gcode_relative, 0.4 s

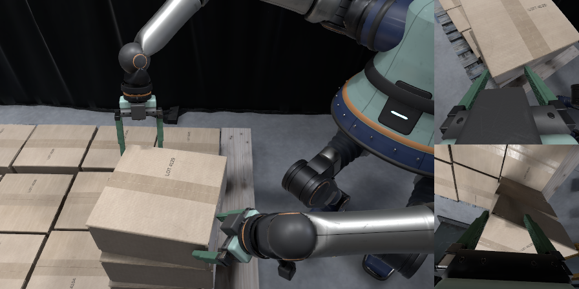R 545 -419 579, 23 19 -96, -84 53 -10, 80. L 577 -124 573, 9 -67 -73, -95 -27 13, 80. Camera 798 138 1159, -49 -53 -69, -73 68 -1

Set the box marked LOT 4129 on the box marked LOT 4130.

T1 G91 G1 X-2.1 Y-20.8 Z-1.7
T2 G91 G1 X2.1 Y20.6 Z-2.1
